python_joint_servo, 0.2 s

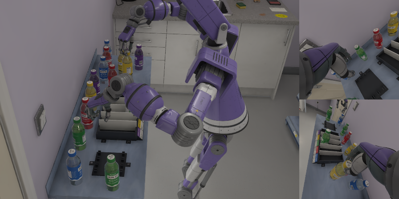R joints 113 56 -99 95 118 -60 -34, 476 -174 257, 1 1 -100, 38 92 1, 24, tips 15 28 124, 24 66 125, 6 67 125, -10 42 56. L joints 29 80 -3 112 73 -75 23, 422 399 244, 0 0 -100, -100 1 0, 39, tips 15 -20 124, 24 -73 125, 7 -74 125, -10 -40 66. Torso joints 533. Base. Camera 0 1376 1082, 18 -80 -58, -97 -23 3
right.servo_j([1.981, 0.972, -1.720, 1.653, 2.059, -1.050, -0.587])
right.gripper.move(0.024)
right.move_thumb(0.015, 0.028, 0.124)
right.move_index(0.024, 0.066, 0.125)
right.move_middle(0.006, 0.067, 0.125)
right.move_ring(-0.010, 0.042, 0.056)
left.servo_j([0.505, 1.398, -0.053, 1.961, 1.280, -1.311, 0.404])
left.gripper.move(0.039)
left.move_thumb(0.015, -0.020, 0.124)
left.move_index(0.024, -0.073, 0.125)
left.move_middle(0.007, -0.074, 0.125)
left.move_ring(-0.010, -0.040, 0.066)
torso.move(0.533)
base.move(0.000, 0.000, 0.000)

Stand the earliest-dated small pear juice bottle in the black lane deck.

right.servo_j([2.087, 0.920, -1.737, 1.792, 1.947, -0.994, -0.220])
right.gripper.move(0.009)
right.move_thumb(0.017, 0.049, 0.118)
right.move_index(0.023, 0.056, 0.123)
right.move_middle(0.006, 0.056, 0.121)
left.servo_j([0.503, 1.397, -0.054, 1.961, 1.279, -1.310, 0.403])
left.move_thumb(0.015, -0.019, 0.124)
left.move_index(0.024, -0.074, 0.125)
